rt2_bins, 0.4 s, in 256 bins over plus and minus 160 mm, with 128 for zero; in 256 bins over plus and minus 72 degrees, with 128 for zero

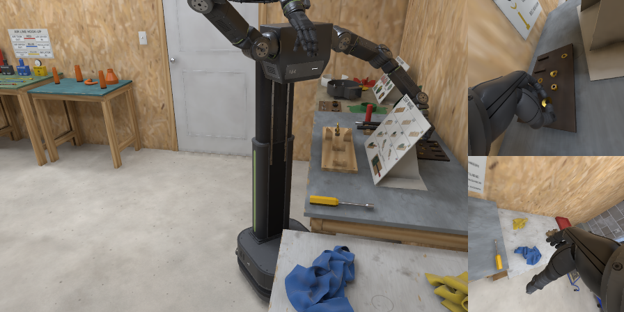R 424 -230 1418, 0 0 -100, 100 0 0, 81, tips 13 -10 103, 18 89 104, 3 90 105, -11 90 102, -24 88 86. L 325 584 902, -2 -12 -99, -99 13 1, 7, tips 15 -24 91, 15 -52 92, 6 -37 54, -8 -34 50, -18 -33 45. Base. Camera 1329 -921 1595, -81 39 -43, 44 90 -3

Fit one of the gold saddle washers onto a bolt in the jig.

0 128 128 128 128 128 128 0 128 128 128 128 128 128 128 128 128 128 128 128 128 128 128 118 165 171 145 145 125 255 128 128 128 128 128 128 128 127 127 128 127 126 128 127 127 128 128 128
